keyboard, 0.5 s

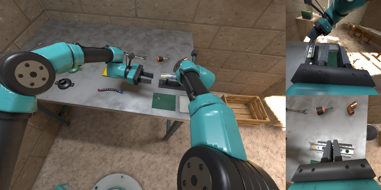R 206 531 441, -11 69 72, 99 5 10, 5. L 37 499 385, 95 -4 -32, -32 0 -95, 26. Camera 641, 0 87 50, 100 0 0

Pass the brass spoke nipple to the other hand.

R> f4 x1
